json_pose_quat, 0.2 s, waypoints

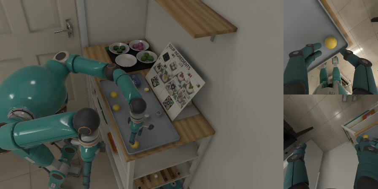R 469 -406 312, 0 0 -100, 0 100 0, 126, tips 0 -75 146, 12 74 147, -12 74 147. L 572 -97 72, 0 0 -100, -19 -98 0, 47, tips 0 33 145, 12 -32 146, -12 -32 147. Base. Camera 642 -784 1039, -6 72 -69, 99 15 7
{"right": {"position": [0.469, -0.406, 0.312], "rotation": [0.002, 0.000, 1.000, 0.002], "gripper": 0.126, "thumb": [0.000, -0.075, 0.146], "index": [0.012, 0.074, 0.147], "middle": [-0.012, 0.074, 0.147]}, "left": {"position": [0.572, -0.097, 0.072], "rotation": [0.000, -0.995, 0.097, 0.002], "gripper": 0.047, "thumb": [0.000, 0.033, 0.145], "index": [0.012, -0.032, 0.146], "middle": [-0.012, -0.032, 0.147]}, "base": [0.000, 0.000, 0.000]}

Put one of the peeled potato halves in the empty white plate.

{"right": {"position": [0.469, -0.407, 0.312]}, "left": {"position": [0.573, -0.097, 0.072], "rotation": [-0.001, -0.995, 0.097, 0.001], "gripper": 0.048, "index": [0.012, -0.031, 0.146]}}
